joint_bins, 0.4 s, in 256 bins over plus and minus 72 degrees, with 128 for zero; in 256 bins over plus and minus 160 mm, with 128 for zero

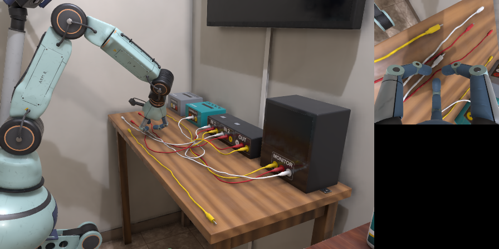R joints 7 8 109 41 61 -62, 440 91 30, -1 56 -83, 86 43 28, 23, tips 0 -19 132, 17 10 133, -17 10 132. Torso joints 24. Base. Camera 45 -1046 436, 42 85 -31, 90 -44 1

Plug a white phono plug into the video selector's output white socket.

126 129 127 126 129 126 40 128 128 128 128 128 128 128 128 128 128 128 128 128
